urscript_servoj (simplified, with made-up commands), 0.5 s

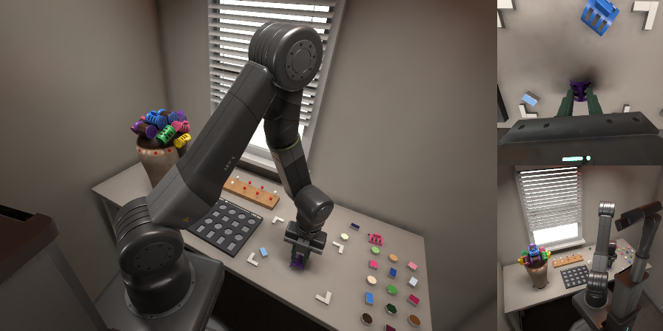R joints 46 47 107 0 26 -38, 284 -331 35, 0 0 -100, -14 -99 0, 24. Torso joints 433. Base. Camera -203 -259 672, 81 19 -56, 26 -96 6
servoj([0.8106, 0.8150, 1.8728, -0.0020, 0.4492, -0.6679])
rq_move(200)
set_torso([0.433])
set_base([0.000, 0.000, 0.0000])

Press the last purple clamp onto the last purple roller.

servoj([0.8094, 0.8012, 1.8732, -0.0018, 0.4630, -0.6667])
rq_move(255)
set_base([0.000, 0.000, -0.0003])
